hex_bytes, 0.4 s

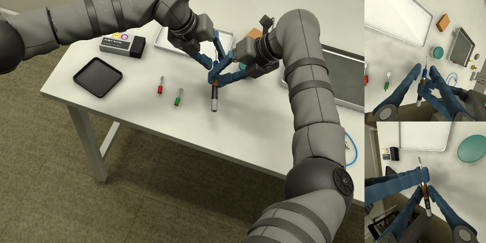R 137 737 545, -52 84 14, 85 52 3, 14. L 132 731 596, 53 84 9, 84 -52 -11, 24. Camera 829, 6 87 49, 100 -6 0

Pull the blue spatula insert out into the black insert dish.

800800800800800800FFC7FB802806800800800FFF
